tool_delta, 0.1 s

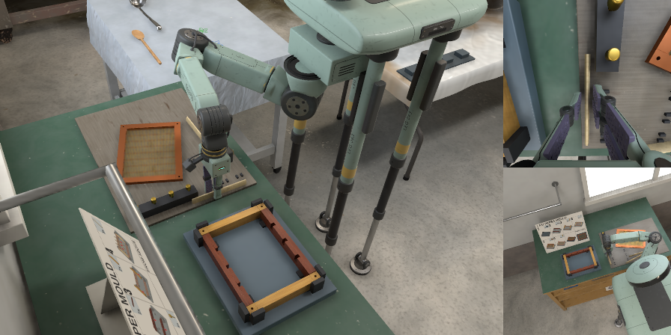R -63 958 884, 0 100 0, -49 0 87, 19. Base. Camera 990, 3 70 71, 100 -4 0

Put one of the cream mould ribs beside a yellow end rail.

R500500503500500500481 B500500500
